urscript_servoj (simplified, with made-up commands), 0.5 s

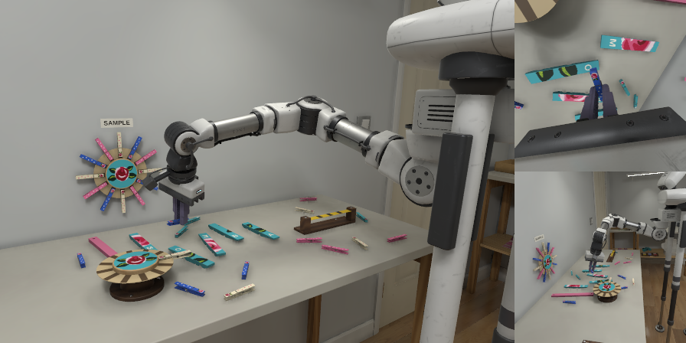R joints 0 109 -99 93 -89 85 -21, 683 374 91, 30 -8 -95, 88 41 24, 9. Torso joints 623. Base. Camera -153 702 398, 81 -55 -20, -55 -83 2
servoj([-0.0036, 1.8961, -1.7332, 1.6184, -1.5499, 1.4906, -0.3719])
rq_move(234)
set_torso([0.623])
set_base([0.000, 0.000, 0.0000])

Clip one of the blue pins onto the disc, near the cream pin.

servoj([-0.3096, 1.8327, -1.8305, 1.3189, -1.5659, 1.5949, -0.9509])
rq_move(255)
set_base([0.000, 0.000, -0.0004])
